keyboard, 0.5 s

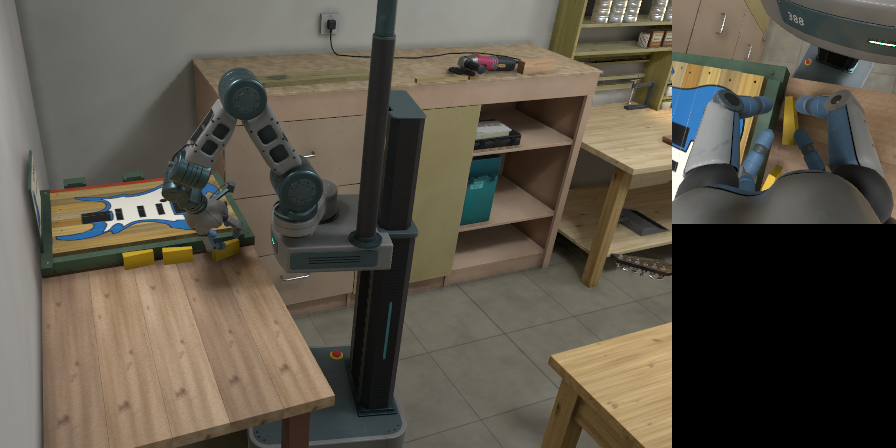R -258 874 1472, 31 80 51, -11 57 -82, 48, tips 0 -34 157, 34 0 157, 0 34 157, -34 0 157. Base. Camera 1770, 3 49 87, 100 -6 0

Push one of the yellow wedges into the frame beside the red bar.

> d2 f28 s2 x7 thumb 0 2 0 index -4 0 -2 middle 0 -3 -1 ring 3 0 -1
